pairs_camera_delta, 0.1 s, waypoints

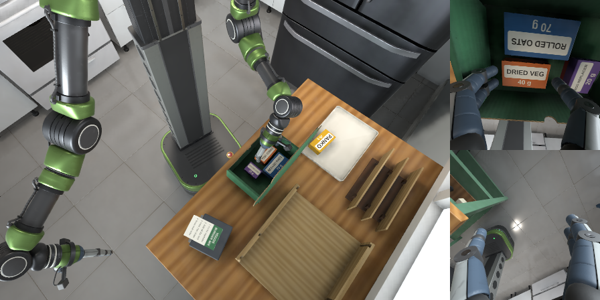R -455 354 827, -1 47 88, -96 24 -14, 126, tips 0 -75 146, 12 74 147, -12 74 147. L 169 2 1027, 3 43 90, -67 68 -30, 89, tips 0 54 145, 12 -52 147, -12 -52 147. Base. Camera 993, 0 -40 -92

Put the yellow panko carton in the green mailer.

R: position x=+0 y=+0 z=+0 rotation rx=-0.1 ry=+0.0 rz=+0.0 | L: position x=-5 y=-26 z=-47 grip=+15 thumb thumb_x=+0 thumb_y=+7 thumb_z=+0 index index_x=+0 index_y=-8 index_z=+0 middle middle_x=+0 middle_y=-8 middle_z=+0 | base forward=+0 left=+0 turn_left=+0.0
